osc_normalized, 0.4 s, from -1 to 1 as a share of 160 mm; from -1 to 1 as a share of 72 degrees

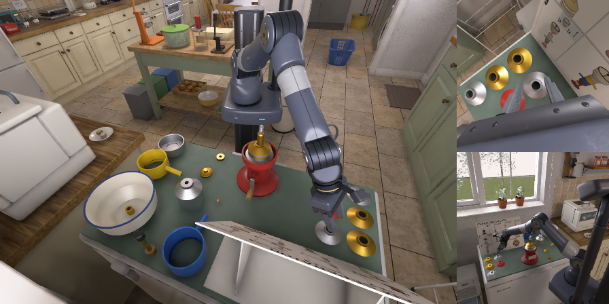R 668 293 87, 25 35 -90, 82 -57 0, 47. Base. Camera 991 58 645, -71 -12 -69, -12 99 -5

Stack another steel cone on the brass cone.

[0.008, -0.001, -0.158, 0.000, 0.000, 0.000, 0.23, 0.000, 0.000, 0.000]
